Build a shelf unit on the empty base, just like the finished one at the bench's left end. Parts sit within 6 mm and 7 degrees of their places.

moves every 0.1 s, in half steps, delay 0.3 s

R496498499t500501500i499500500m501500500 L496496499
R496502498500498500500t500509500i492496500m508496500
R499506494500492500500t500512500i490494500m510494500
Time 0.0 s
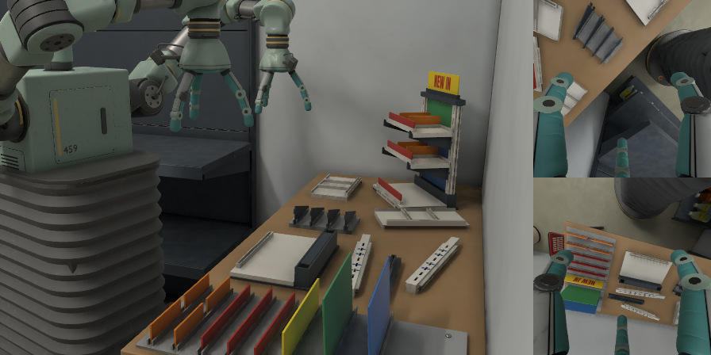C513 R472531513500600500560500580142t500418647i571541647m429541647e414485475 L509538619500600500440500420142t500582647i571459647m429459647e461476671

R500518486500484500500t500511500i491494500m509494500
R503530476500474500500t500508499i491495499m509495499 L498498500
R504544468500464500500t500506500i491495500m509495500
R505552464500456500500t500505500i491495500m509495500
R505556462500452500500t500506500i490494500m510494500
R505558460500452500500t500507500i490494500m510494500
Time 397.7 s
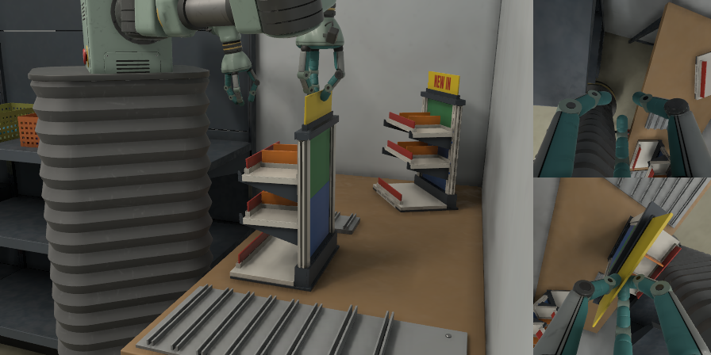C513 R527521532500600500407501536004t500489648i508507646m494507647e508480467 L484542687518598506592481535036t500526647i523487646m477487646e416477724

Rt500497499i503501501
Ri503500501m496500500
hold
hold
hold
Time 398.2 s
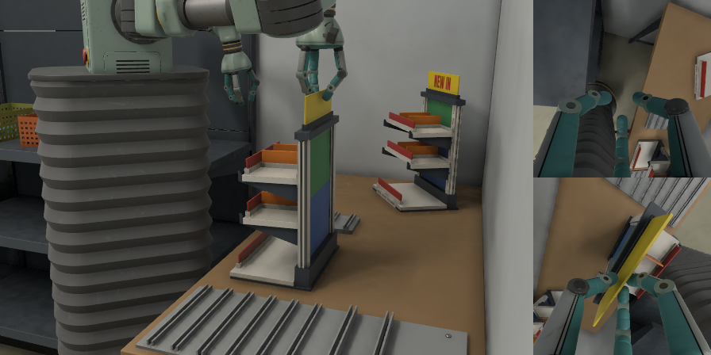C513 R527521532500600500407501536014t500484647i512509646m488509647e508480467 L484542687518598506592481535036t500526647i523487646m477487646e416477724

hold
R498494498
R498490498
R498480500
R498468500
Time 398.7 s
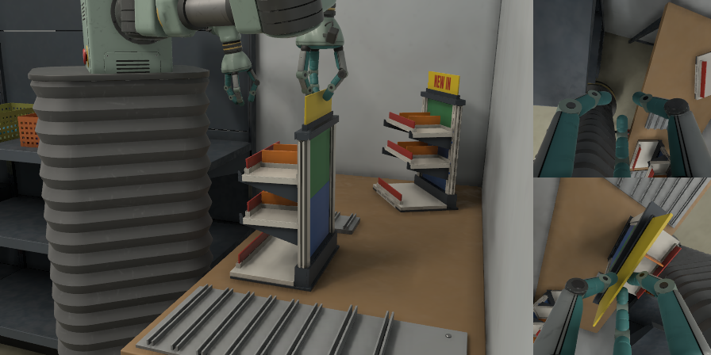C513 R527521532500600500407501536016t500484646i513508646m486508647e508480467 L484542687518598506592481535036t500526647i523487646m477487646e416477724

R498458500
R498452500
R498456500
R498466500
R496478499
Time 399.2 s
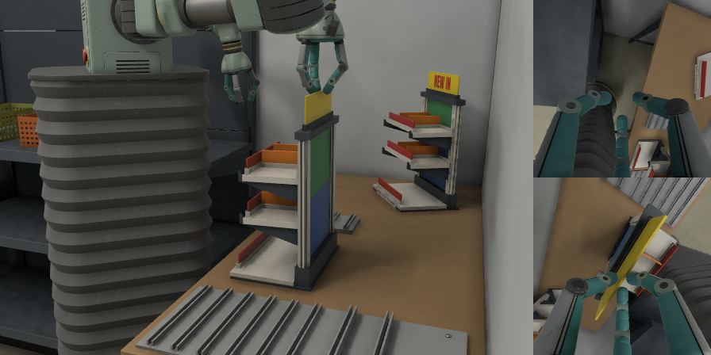C513 R527517532500600500407501536016t500484646i513508646m486508647e508478468 L484542687518598506592481535036t500526647i523487646m477487646e416477724

R498488500
hold
hold
hold
hold
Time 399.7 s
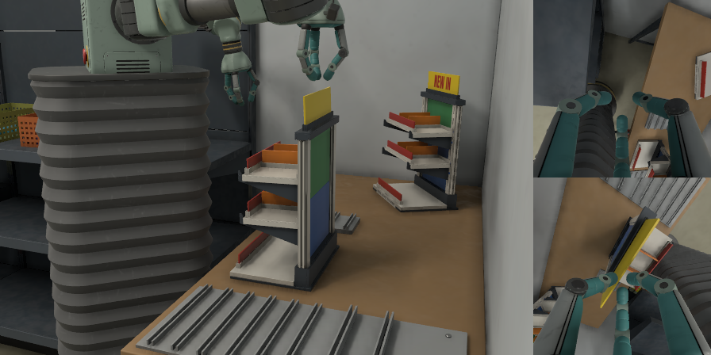C513 R527511532500600500407501536016t500484646i513508646m486508647e509475469 L484542687518598506592481535036t500526647i523487646m477487646e416477724

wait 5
R494500499500500498500t500496500i504502500m496502500
R490506501499500494500
R486518502497500492500
R485530504497500490500
R490540503497500494500
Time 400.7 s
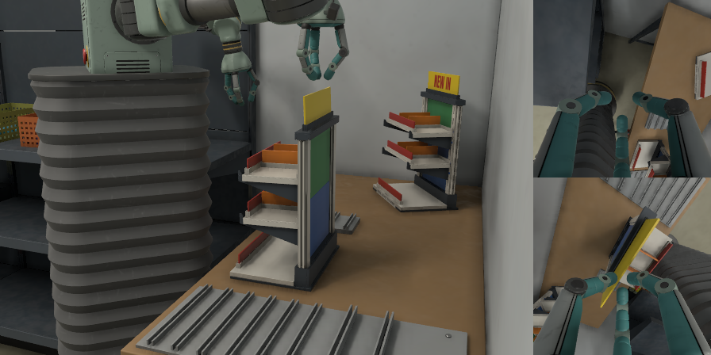C513 R527511533501600500407501536019t500482646i515509646m485509647e509475469 L484542687518598506592481535036t500526647i523487646m477487646e416477724

R496546501499500496500
R500540498
R500530498
R498514498
hold
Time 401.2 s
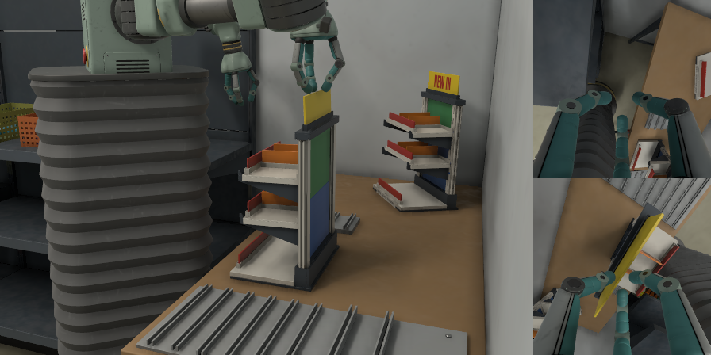C513 R526518533506600498407506536024t500480646i517510647m483510647e509478468 L483542687518598506592481535036t500526647i523487646m477487646e416477724

hold
hold
Rt500505500i496497500m505497500
hold
Rt500505500
Rt500505500i495498500m505497500
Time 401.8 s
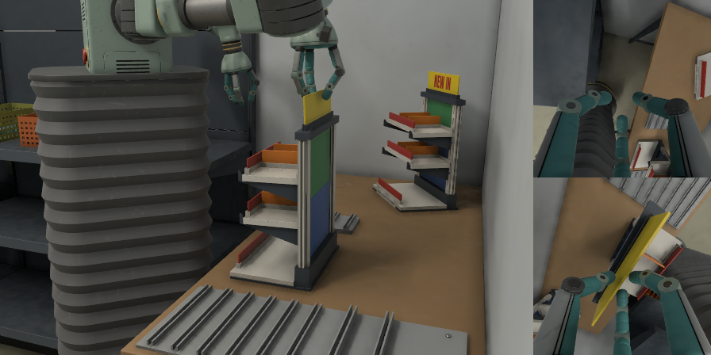C513 R526521533506600498407506536023t500481646i517510647m483510647e508480468 L484542687518598506592481535036t500526647i523487646m477487646e416477724

Rt500505500i496498500m505497500
Rt500505500i496498500m505497500
Rt500505500i495497500m505497499
Rt500499500i495497500m506496499
Rt500505498i495497497m506496497
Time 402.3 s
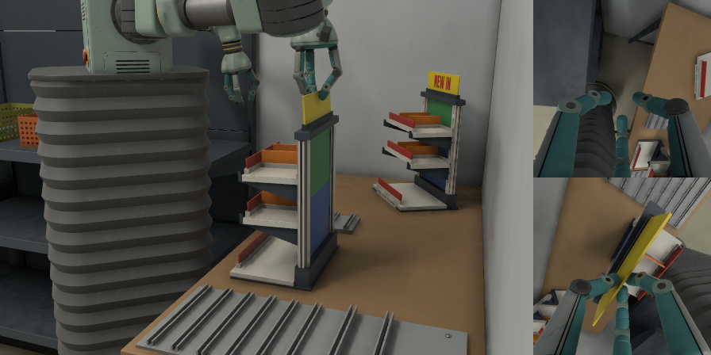C513 R526521533506600498407506536009t500488647i511507647m490506647e508480468 L484542687518598506592481535036t500526647i523487646m477487646e416477724

Rt500514492i485491489m516490489
Rt500523486i478486481m523485480
Rt500524484i476484479m525483478
Rt500524485
Ri476485480
